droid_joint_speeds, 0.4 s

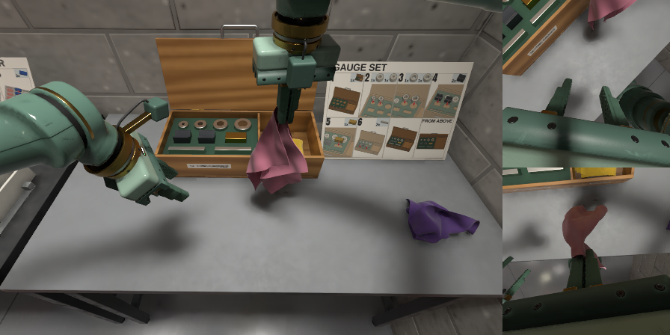R joints 114 21 -97 92 143 -108 97, 458 -59 345, 0 1 -100, 15 -99 -1, 2. L joints 69 54 -65 136 99 -96 47, 386 139 246, 28 -34 -90, -85 -52 -7, 45. Torso joints 389. Base. Head 0 50. Camera 126 0 602, 64 0 -77, 0 -100 0

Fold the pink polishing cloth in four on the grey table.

[0.14, 0.05, -0.18, 0.02, 0.04, 0.15, 0.56, 1.00, 0.04, -0.17, 0.03, 0.10, -0.23, 0.06, 0.34, 0.59, 0.000, 0.000, 0.000, 0.000, 0.00, 0.00]
